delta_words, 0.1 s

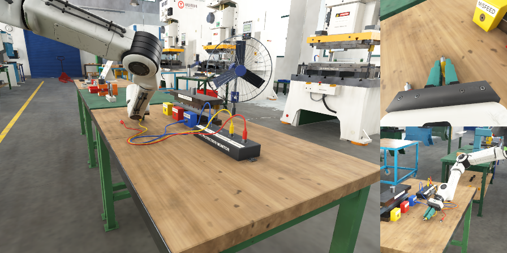R -242 275 1113, -11 60 79, 99 0 13, 13. Base. Camera 295, 0 28 96, 100 -1 0

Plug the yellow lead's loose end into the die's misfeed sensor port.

R up 6 tipaway 0 close 13 B500500500
